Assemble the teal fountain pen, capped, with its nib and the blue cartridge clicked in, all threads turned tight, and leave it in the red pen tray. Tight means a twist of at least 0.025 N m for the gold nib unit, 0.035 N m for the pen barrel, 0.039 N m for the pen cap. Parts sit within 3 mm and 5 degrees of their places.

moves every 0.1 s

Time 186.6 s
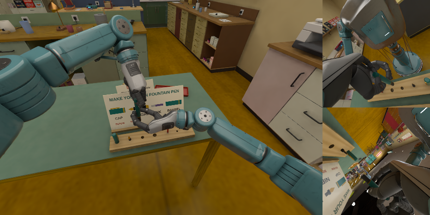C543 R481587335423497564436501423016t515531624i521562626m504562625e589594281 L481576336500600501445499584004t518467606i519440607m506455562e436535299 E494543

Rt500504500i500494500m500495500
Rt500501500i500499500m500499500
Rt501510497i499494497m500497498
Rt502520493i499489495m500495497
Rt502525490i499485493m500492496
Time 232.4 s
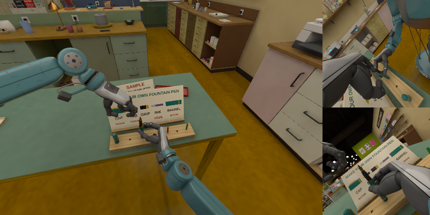C543 R481611335410510543542490590010t517536625i522562627m505560629e563617241 L466589333499600499400499499016t517474607i517431608m506456574e396545284 E494543

L490499498500481500500
L491500498500481500500e483494486
L491500499500482500500e485493487
L490500499500482500500e486494487
L490499498500481500500e486494486
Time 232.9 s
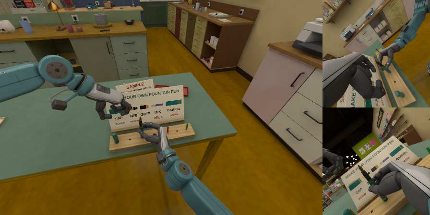C543 R481610335410510543542490590010t517536625i522562627m505560629e563617241 L460589332500600499406499465016t517474607i517431608m506456574e387542277 E494543

L491500498500481500500e488494487
L491500498501482500500
L491501498500482500500
L492501499500481500500
L493502499500481500500
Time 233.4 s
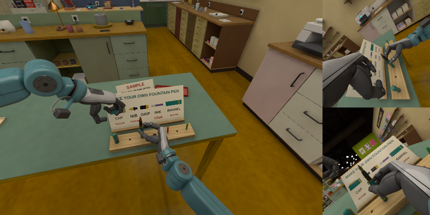C543 R481611335410510543542490590010t517536625i522562627m505560629e563617241 L456589331500600500424500435016t517474607i517431608m506456574e382539271 E494543

L494503499500481500500
L494505499500481500500
L494507499500481500500
L495510499500482500500
L497512499500482500500e502501502
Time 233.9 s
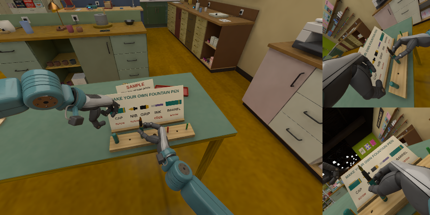C543 R481611335410510543542490590010t517536625i522562627m505560629e563617241 L453593331500600500450500413016t517474607i517431608m506456574e380540269 E494543

L498513500500481500500
L499513500500481500500
L500515500500481500500
L500515500500481500500
L501515500500481500500
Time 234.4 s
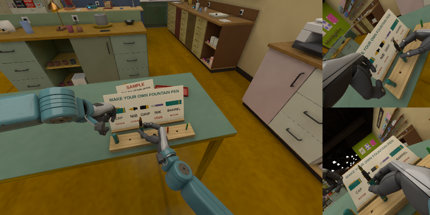C543 R481611335410510543542490590010t517536625i522562627m505560629e563617241 L453601331500600500483500401016t517474607i517431608m506456574e383543272 E494543

L500515500500481500500
L500515500500481500500
L500515500500481500500
L500516500500482500500e513508512
L500515500500483501500
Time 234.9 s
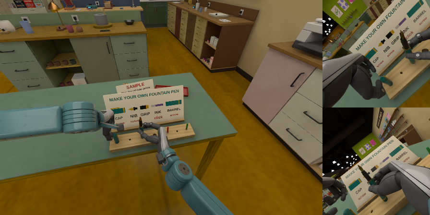C543 R481611335410510543542490590010t517536625i522562627m505560629e563617241 L452609331500600500517500402016t517474607i517431608m506456574e389549278 E494543

L500514500500485501500
L500514500500489500500
L500514500500493500500
L500514500
L500512500
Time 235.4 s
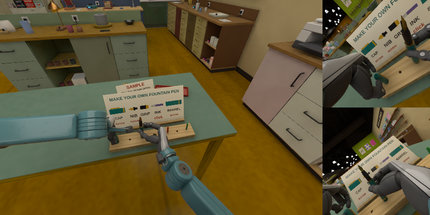C543 R481611335410510543542490590010t517536625i522562627m505560629e563617241 L453616331500600500532500405016t517474607i517431608m506456574e393553281 E494543

L500507500
L500502500
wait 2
Lt501495500i501505500
hold
Li500505500
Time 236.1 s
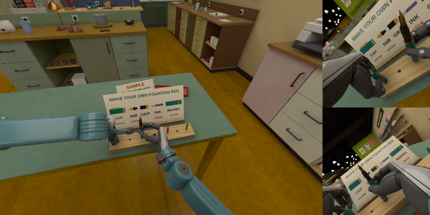C543 R481611335410510543542490590010t517536625i522562627m505560629e563617241 L453617331500600500532500405011t518471607i518435608m506456574e393554281 E494543

Li500505500
Lt500499500i500505500
Lt500499500i501505500
Lt500502499i500500499
Lt500499498i500501498m500500499
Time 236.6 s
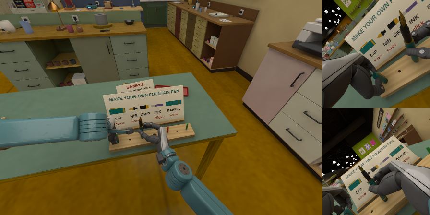C543 R481611335410510543542490590010t517536625i522562627m505560629e563617241 L453617331500600500532500405007t518470607i518440608m506456574e393554281 E494543

Lt500497498i500502498m500500497
hold
L500497500t500497499i500503499m500500497
L500490500t500497499i500504499m500500497
L500480500i501505499m500500497
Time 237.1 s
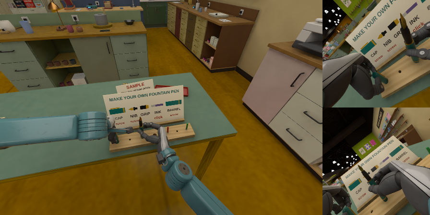C543 R481611335410510543542490590010t517536625i522562627m505560629e563617241 L453615331500600500532500405005t518468606i518439607m507456570e393554281 E494543

L500469500m500500497e497482501
L500460500m500500497e497476501
L500452500e497474500
L500451500500497500500m500500497e499475501
L500456500500492500500e506478505
